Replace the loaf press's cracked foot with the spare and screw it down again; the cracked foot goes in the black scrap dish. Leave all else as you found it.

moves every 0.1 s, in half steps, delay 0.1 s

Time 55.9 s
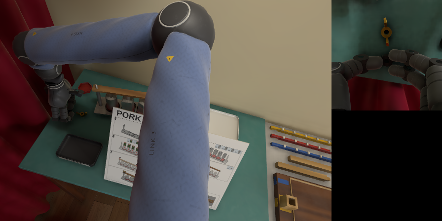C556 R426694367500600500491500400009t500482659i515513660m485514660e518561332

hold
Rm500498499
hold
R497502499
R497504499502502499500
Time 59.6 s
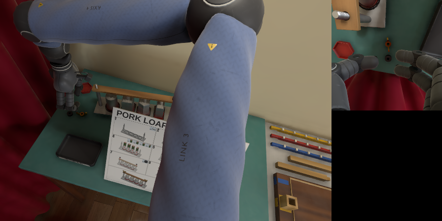C556 R441666367500600501490501400028t500474658i515524660m485525660e536541322

R583440504e568466466
R593462505e572478466
R601482504
R604492505
R603496503
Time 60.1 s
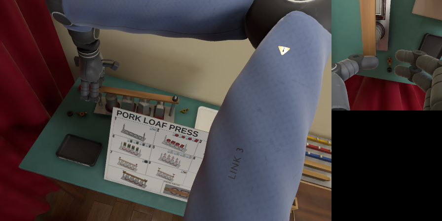C556 R463655369500600500490500400028t500474658i515524660m485525660e552535315

R603498503e572502466
R603496503e570500462
R603494503e568502461
R603496503e565504461
R604496505e562504460
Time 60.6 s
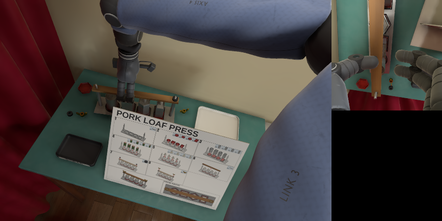C556 R491655370500600500490500400028t500474658i515524660m485525660e572535304

R604496505e560506459
R603494503e558508460
R600496503e553508460
R594496504e546506464
R583496504
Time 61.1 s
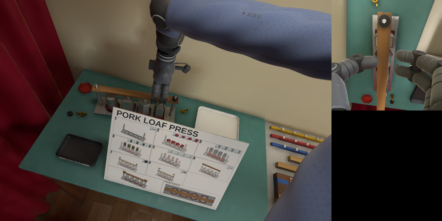C556 R522654371499600500490500400028t500474658i515524660m485525660e591536291

R561494502
R539498501
hold
R502496499
hold
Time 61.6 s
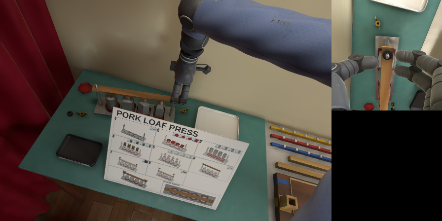C556 R534654372500600500490500400028t500474658i515524660m485525660e595537287

hold
R496516498
R496534498
R496540498
R497530499
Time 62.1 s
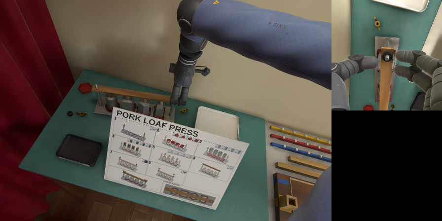C556 R534658372500600500490500400028t500474658i515524660m485525660e595539288

R497514499
R496502498
hold
Rt500503500i500496500m500496500
Rt500504500i500495500m500495500
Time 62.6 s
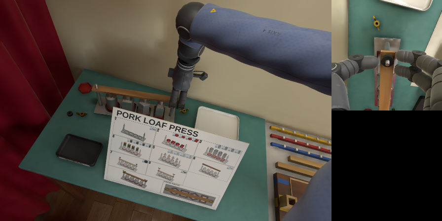C556 R534662372500600500490500400028t500474658i515524660m485525660e596542289

Rt500504500m500495500
Rt500503500i500495500m500495500
Rt500503500i500495500m500495500
Rt500503500i500495500m500495500
Rt500504500i500495500m500495500
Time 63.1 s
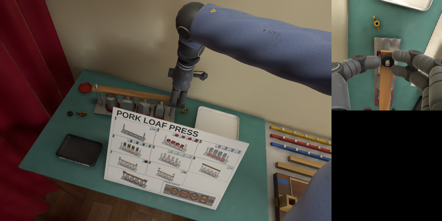C556 R534662372500600500490500400015t500479659i515517660m485517660e596542289

Rt500504500i500495500m500495500
Rt500501500i500495500m500499500
Ri500500499m500499499
Rt500502498i500499499m500497498
Rt500503498i500498499m500496498
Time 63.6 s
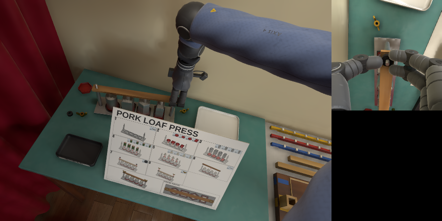C556 R534662372500600500490500400010t500481659i515513660m485515661e596542289

Ri500498499
hold
Rm500496498
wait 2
R499480498e498490497
R499462498e495478491
R497450499
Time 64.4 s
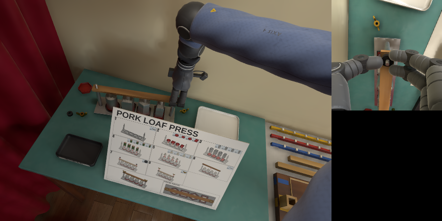C556 R534660372500600500490500400010t500482658i515513660m485515661e595539288

R498450497t500503498i500497498m500495497
R503460489500506500500
R507472480500514500500t500504498
R513500467500524500500
R516528459500530500500
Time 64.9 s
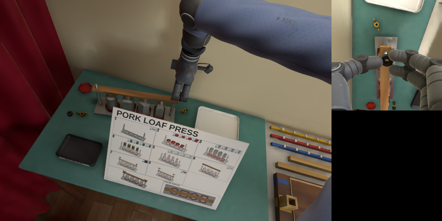C556 R535651370500600500486500401010t500481658i515512659m485515660e597535284

R520546454500534500500
R520554454500534500500
R518570455500534500500e533546488
R517588458499532498500e529550495
R514596464499526498500e524558502
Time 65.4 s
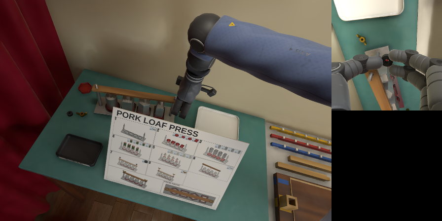C556 R540664359500600501457501410010t500481658i515512659m485515660e606544279

R510598469500522500500e524562502
R508588477500514500500e517556506
R504576486500508500500e509548511
R500558496e504538511
R496542498e504526507
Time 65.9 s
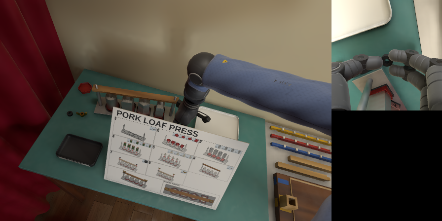C556 R544689352501600500442500419010t500481658i515512659m485515660e610558281

R497518499
hold
R499496498
hold
hold
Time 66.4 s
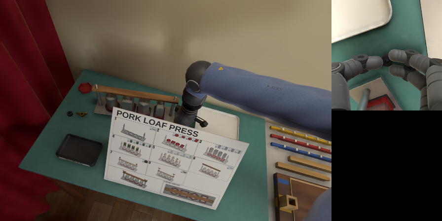C556 R544694352501600500442500419010t500481658i515512659m485515660e610561282

R497502499
R497506499
R497508499
R497508499
R499496498
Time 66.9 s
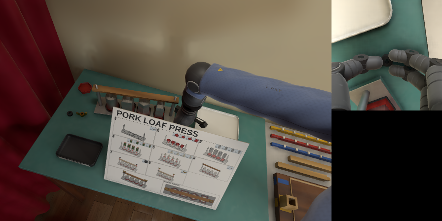C556 R544696352501600500442500419010t500482658i515513659m485515660e610562283

hold
hold
hold
hold
hold
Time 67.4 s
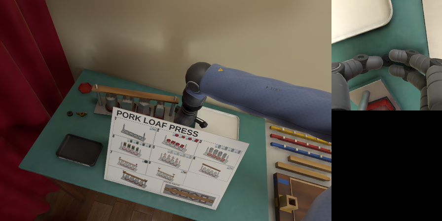C556 R544696352501600500442500419010t500482658i515513659m485514660e610562283

Rm500497499
Rt500501499i500499499m500499499
Rt500499500i500501500m500501500
Rt500498500i500502500m500502500
Rt500496500i500504500m500504500
Rt500491500i500511500m500510500
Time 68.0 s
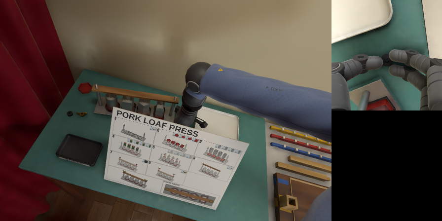C556 R544696352501600500442500419012t500480658i515514659m485516660e610562283

Ri500511500m500510500
hold
hold
Ri500502501
hold
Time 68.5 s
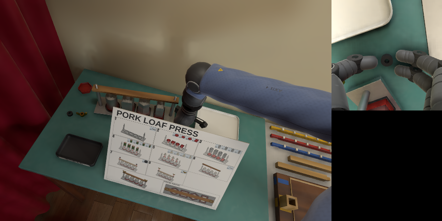C556 R544696352501600500442500419032t500472658i515526660m485526660e610562283

hold
R497496499
R497480499
R497460499
R496434498
R498418497e507460475
R497404499e502454476
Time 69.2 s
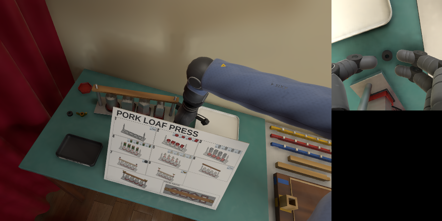C556 R544686352500600500442501419032t500472658i515526660m485526660e611556279

R496398498e501454477
R492396502498498501500e495452480
R487396505500496500500e489450485
R482396508500496500500e483450491
R477398508499494498500
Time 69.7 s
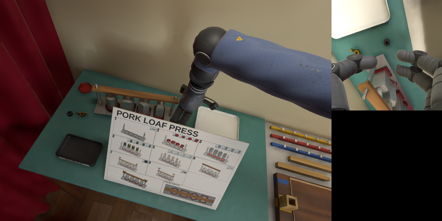C556 R542660353500600501443501418032t500472658i515526660m485526660e609542273

R455430519499486498500
R427468530500478500500
R417498536497476499500e441488561
R420506537500476500500e441492559
R435506528500480500500
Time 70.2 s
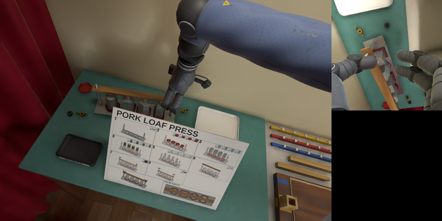C556 R527649360501600500457500410032t500472658i515526660m485526660e596535284

R453504518501486502500
R473502509501492502500
hold
hold
hold
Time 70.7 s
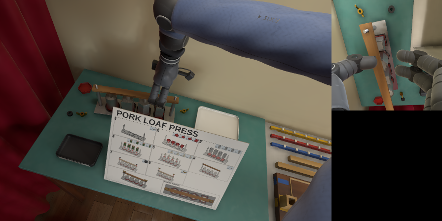C556 R519650364500600500465500406032t500472658i515526660m485526660e592535289

hold
Rt500495506i500505505m500505505
Rt500480516i500523515m500523515
Rt500455520i500546519m500546519
Rt500449513i500550513m500550513
Rt500462504i500541503m500541503
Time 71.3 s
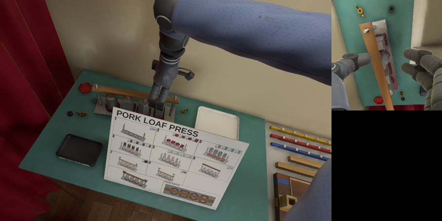C556 R519650364500600500465500406095t500441678i515559679m485559679e592535289

Rt500481498
Rt500489498i500510498m500510498
Rt500494498m500504499
R496496498t500500499i500499499m500499499
R496490498t500511500i500490500m500489500
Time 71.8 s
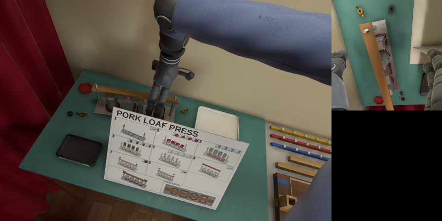C556 R519650364500600500465500406152t500409677i515590679m485589678e592535289

R496482498t500512500i500489500m500488500
R499476498t500511500i500489500m500489500
R499474498t500508499i500490499m500489499
R496476500500498500500t500506499i500490499m500489499
R488480502t500505500i500489500m500489500
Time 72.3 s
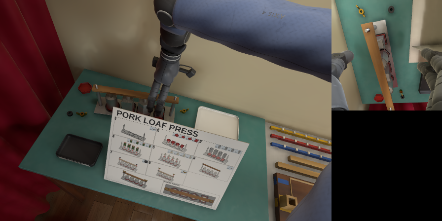C556 R519645364500600500465500406125t500425677i515573678m485572678e592533287

R482482505499496498500t500506500i500488500m500488500
R481482506499494498500t500507500i500488500m500487500
R479484507500494500500t500508500i500488500m500488500
R476488507502494499500t500509500i500488500m500488500e484492509
R473500509502492499500t500509500i500488500m500488500e479496516
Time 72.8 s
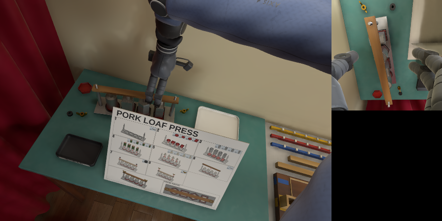C556 R515642366500600500470500405098t500435677i515556678m485554678e587530290

R467512512500490500500t500509500i500488500m500488500e476504523
R465520515500490500500t500509500i500488500m500488500
R465520515500490500500t500509500i500488500m500488500
R466518513500490500500t500510500i500488500m500490500
R467518512501490502500t500512500i500495500m500495500
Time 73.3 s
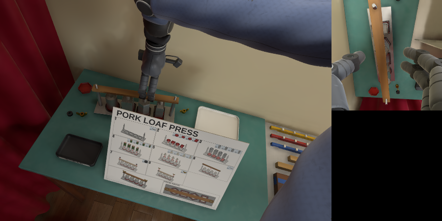C556 R507646370500600500478500402066t500448677i515538678m485536678e580531296

R467516512503492501500t500512500i500496500m500497500
R471516510502492499500t500512500i500498500
R473516509500492500500t500501500i500497500m500498500
R474514508500492500500t500503499i500495499m500495499
R479510507500494500500t500501500i500499500m500500501
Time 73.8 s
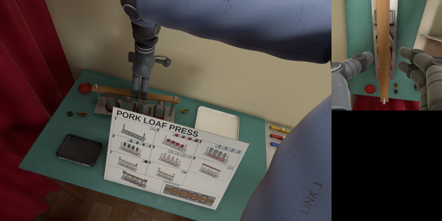C556 R499651373500600500486500401048t500462677i515531678m485532678e575534302

R481506506500496500500t500507499i500497500m500498500
R484506504500496500500t500501500i500502500m500502500
R484506504502496499500t500503500m500501500
R489504501i500502500
R493500500501498502500
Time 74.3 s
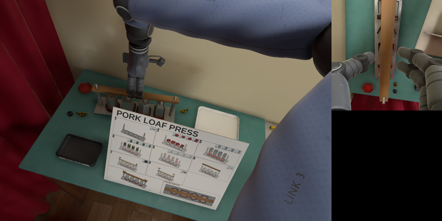C556 R496653375500600500490500401043t500465676i515531678m485531678e572535304

hold
R499498498500500500500
hold
R499514498
R499534498e501520511
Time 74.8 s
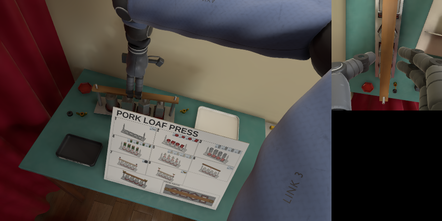C556 R495654375500600500491500400042t500467676i515531678m485531678e572536305

R501540497e500522512
R499532498
R496520498
hold
hold
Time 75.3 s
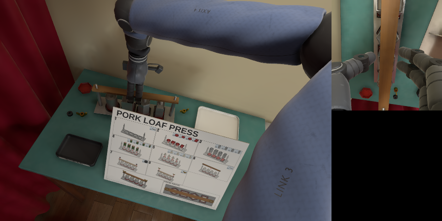C556 R495662375500600500491500400042t500467676i515531678m485531678e572539307

R499496498t500502500i500498500m500497500
Rt500505500i500496500m500495500
Ri500496500m500495500
Rt500505500i500496500m500495500
Rt500505500i500496500m500495500
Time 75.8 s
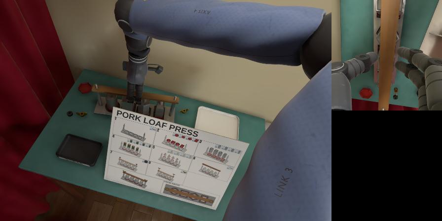C556 R495662375500600500491500400035t500471676i515528678m485528678e572539307

Rt500505500i500496500m500495500
Rt500505500i500496500m500495500
Rt500499500i500496500m500499500
Rt500499500i500499500
Rt500508498i500496499m500494498
Rt500517494i500491497m500488496
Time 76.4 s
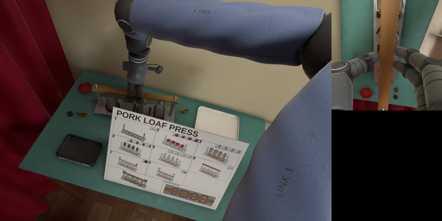C556 R495662375500600500491500400027t500474677i515523678m485523679e572539307

Rt500524490i500484494m500482493
hold
Rt500521491i500483494m500481493
hold
hold
R497480499
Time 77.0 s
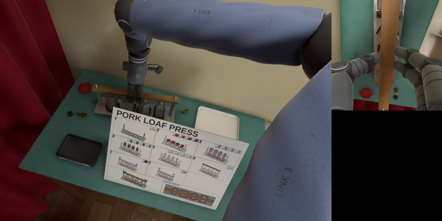C556 R495662375500600500491500400022t500478676i515523678m485522678e572539307

R497462499
R496450498
R498450497
R499448498
R503446498
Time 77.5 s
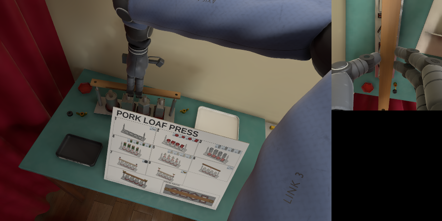C556 R496653375500600500491500400022t500478676i515523678m485522678e572535304

R528452493e514476476
R560460489e536480463
R588476484e556494457
R600490482e565504453
R606500481e565510453
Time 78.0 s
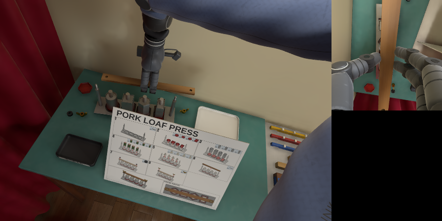C556 R510643373500600500491500400022t500478676i515523678m485522678e580529296

R606500481e562510451
R606498481e561510449
R605498482e557512451
R606498481e555514450
R606498481e552514450
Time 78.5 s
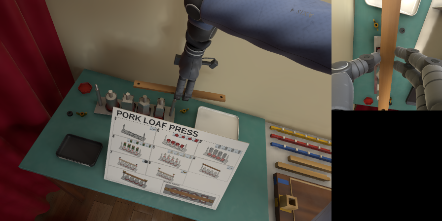C556 R539644368499600500491500400022t500478676i515523678m485522678e597531281

R606498481e548516452
R605498482e545516454
R607500482e540516454
R605502482e538518458
R589530482e536530470
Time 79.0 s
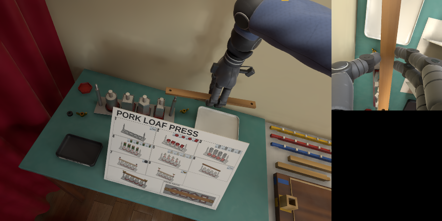C556 R571645363499600500491500400022t500478676i515523678m485522678e612536265

R571560487e531540485
R548588491e523550501
R531598494e520554507
R519604494e515554514
R513602495e514560517
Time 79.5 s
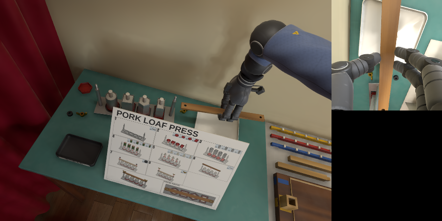C556 R583665361499600500491499400022t500478676i515523678m485522678e618545263

R507594496e520574514
R502580496e519576512
R499562498e515566510
R496542498e514556504
R496520498e508536502
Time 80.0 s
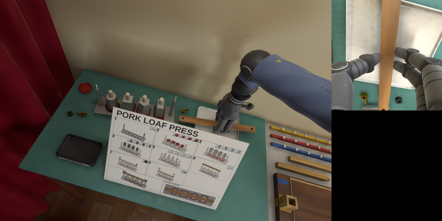C556 R585688361500600500491500400022t500478676i515523678m485522678e621561266

Re504518500
hold
hold
hold
R497500499
R496504498
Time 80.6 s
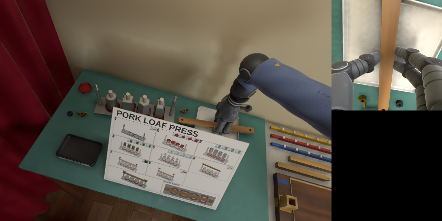C556 R585689361500600500491500400022t500478676i515523678m485522678e623565266

R496504498
R499504498
R499504498
R499504498
R499496498
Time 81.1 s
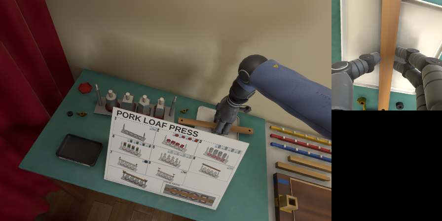C556 R585691361500600500491500400022t500478676i515522678m485522678e623566267

hold
hold
R496496498
hold
hold
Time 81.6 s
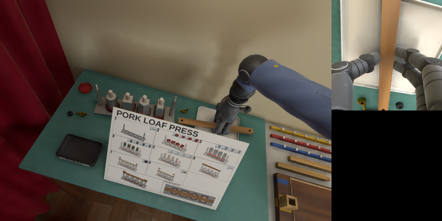C556 R585691361500600500491500400022t500478676i515522677m485522678e623566267

Rt500510496i500491497m500490497
Rt500499500i500499500m500499500
Rt500499500i500501500m500501500
Rt500498500i500503500m500503500
Rt500498500i500504500m500504500
Rt500494500i500507500m500507500
